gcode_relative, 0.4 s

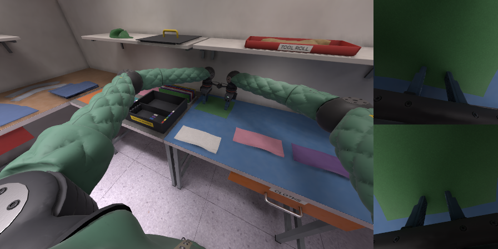R 961 85 773, 0 0 -100, 100 -9 0, 38. L 976 253 773, 0 0 -100, -100 9 0, 39. Base. Camera 142 37 1272, 69 31 -66, 41 -91 0

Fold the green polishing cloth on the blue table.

T1 G91 G1 X0.2 Y0.5 Z-0.8 A0.0 B-0.2 C0.0 S37.8
T2 G91 G1 X0.1 Y0.2 Z-0.3 A-0.1 B0.1 C0.0 S35.7
